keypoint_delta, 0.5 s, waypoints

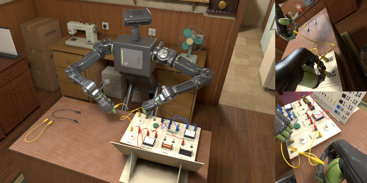R -131 919 1104, 43 75 51, 41 35 -84, 1, tips 18 34 106, 19 56 108, 6 45 63, -10 43 56, -22 41 51. L 76 977 1122, -8 100 2, 99 8 -8, 0, tips 12 -39 123, 21 -57 125, 7 -45 63, -10 -43 56, -22 -42 51. Base. Camera 1827, 1 58 82, 100 -1 0

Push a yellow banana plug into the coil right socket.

R500500501502501496499498503t502512494i502489494m500500500r500500500l501499501 L502519502499500499499500499t505480492i498522490m500500500r500500500l501501501 B500500500
